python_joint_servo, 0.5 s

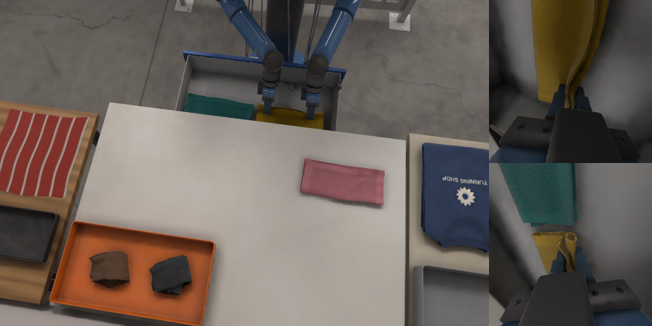R joints -43 -9 92 -17 -67 137, 382 -17 727, 39 0 -92, -92 0 -39, 22. L joints -19 -19 100 -13 -61 -68, 383 158 727, 40 7 -92, -92 3 -39, 22. Torso joints 707. Base. Camera 1055 4 2039, -31 -6 -95, -14 99 -1
right.servo_j([-0.746, -0.152, 1.603, -0.291, -1.166, 2.395])
right.gripper.move(0.022)
left.servo_j([-0.327, -0.327, 1.748, -0.220, -1.063, -1.190])
left.gripper.move(0.022)
torso.move(0.707)
base.move(0.000, 0.000, 0.000)

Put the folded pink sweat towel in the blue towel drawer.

right.servo_j([-0.734, -0.140, 1.619, -0.230, -1.243, 2.353])
left.servo_j([-0.316, -0.316, 1.765, -0.175, -1.156, -1.221])
